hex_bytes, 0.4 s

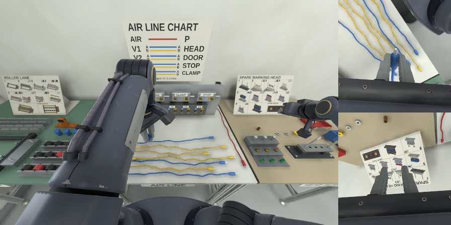R 545 356 392, 29 67 68, -92 0 39, 25. L -73 331 238, -1 100 -1, -67 -1 -74, 14. Base. Camera 626, 0 67 74, 100 0 0

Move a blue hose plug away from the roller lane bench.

7FF801804800800800C609C1459AB47FB7FB60BFFD800800800
